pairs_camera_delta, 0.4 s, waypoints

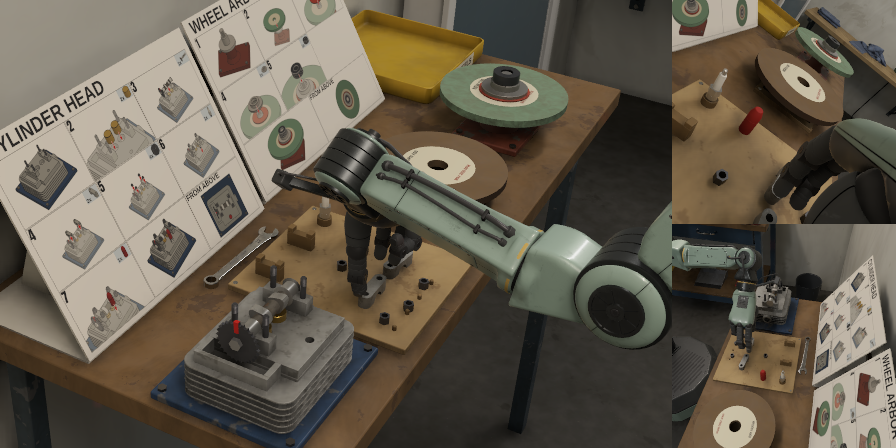R 51 57 1497, -4 82 57, 48 -49 73, 64, tips 19 15 149, 31 98 150, 9 98 150, -13 48 79. Camera 918, 5 -84 -55

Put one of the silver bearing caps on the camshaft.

position x=-2 y=+25 z=+18 rotation rx=+0.5 ry=-0.1 rz=-0.6 grip=-1 thumb thumb_x=+0 thumb_y=+0 thumb_z=+0 index index_x=+0 index_y=+0 index_z=+0 middle middle_x=+0 middle_y=+0 middle_z=+0 ring ring_x=+0 ring_y=+0 ring_z=+0
